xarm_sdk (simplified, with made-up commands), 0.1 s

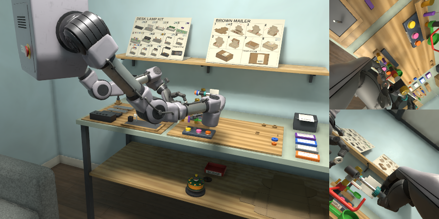R 744 -102 963, 72 46 -53, 41 33 85, 12, tips 15 32 125, 22 59 125, 5 57 125, -12 43 56, -28 40 51. L 670 35 957, 47 -88 -2, -1 -3 100, 7, tips 16 -30 108, 22 -60 109, 5 -44 67, -12 -41 59, -27 -38 54. Base. Camera -289 -1043 1377, 57 76 -30, 80 -60 2
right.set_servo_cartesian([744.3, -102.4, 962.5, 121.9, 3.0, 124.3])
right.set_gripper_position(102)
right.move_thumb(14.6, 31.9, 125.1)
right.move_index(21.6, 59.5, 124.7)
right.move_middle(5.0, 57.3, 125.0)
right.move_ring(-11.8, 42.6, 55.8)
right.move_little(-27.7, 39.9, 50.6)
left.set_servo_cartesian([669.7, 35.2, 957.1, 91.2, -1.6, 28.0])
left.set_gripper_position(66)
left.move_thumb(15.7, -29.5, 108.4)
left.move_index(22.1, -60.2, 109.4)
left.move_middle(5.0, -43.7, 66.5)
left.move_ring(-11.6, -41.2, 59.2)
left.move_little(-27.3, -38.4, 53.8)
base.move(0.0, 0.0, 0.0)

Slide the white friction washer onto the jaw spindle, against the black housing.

right.set_servo_cartesian([744.4, -100.4, 962.2, 120.2, 3.6, 123.5])
right.set_gripper_position(0)
right.move_thumb(18.4, 54.9, 117.0)
right.move_index(20.6, 47.1, 120.2)
right.move_middle(5.0, 49.1, 121.6)
right.move_ring(-11.6, 42.2, 56.2)
right.move_little(-27.4, 39.6, 50.8)
left.set_servo_cartesian([670.6, 32.7, 957.1, 90.8, -0.3, 29.7])
left.set_gripper_position(0)
left.move_thumb(16.4, -33.2, 107.1)
left.move_index(22.2, -58.0, 108.3)
left.move_middle(5.0, -43.7, 67.1)
left.move_ring(-11.4, -41.3, 59.1)
left.move_little(-27.1, -38.5, 53.8)
base.move(0.1, -0.2, 0.0)
